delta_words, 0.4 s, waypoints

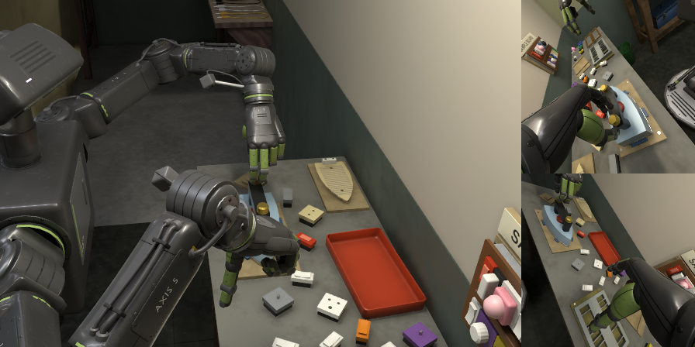R 9 570 592, 0 100 0, 72 0 70, 96, tips 15 -12 123, 23 106 124, 6 106 125, -10 40 66, -21 39 60. L 4 641 986, -1 100 0, -19 0 98, 36, tips 15 -21 125, 24 -73 126, 6 -72 125, -10 -40 66, -21 -39 60. Base. Camera 782, 1 55 84, 100 -3 0

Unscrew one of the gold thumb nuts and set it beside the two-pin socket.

R near 1 tipaway 0t500500500i500500500m500500500r500500500l500500500 L right 1 down 1 near 1 cw 46 open 1t500500500i500499500m500500500r500500500l500500500 B500500500
